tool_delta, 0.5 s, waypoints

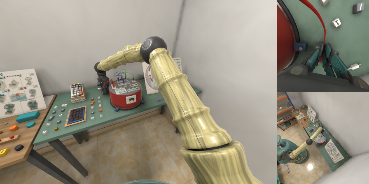R -295 477 704, 1 100 0, -89 1 45, 10. Base. Head -18 34. Camera 496, 0 56 83, 100 0 0

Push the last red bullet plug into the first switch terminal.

R498498429498512517498 B500500500
